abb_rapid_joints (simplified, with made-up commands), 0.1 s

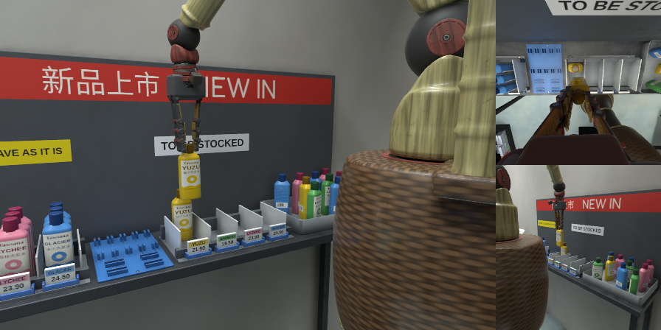R joints -5 16 31 86 -1 47 28, 615 46 283, -1 -1 -100, -38 -92 1, 25. Torso joints 416. Base. Camera -35 662 368, 58 -80 -16, -81 -59 0
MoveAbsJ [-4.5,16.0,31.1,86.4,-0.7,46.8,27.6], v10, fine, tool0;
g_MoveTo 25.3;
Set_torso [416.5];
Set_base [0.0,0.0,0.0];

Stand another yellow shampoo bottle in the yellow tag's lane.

MoveAbsJ [-5.4,19.7,33.0,85.1,-0.4,42.2,30.2], v300, fine, tool0;
g_MoveTo 18.8;
Set_base [-0.1,-0.2,0.0];
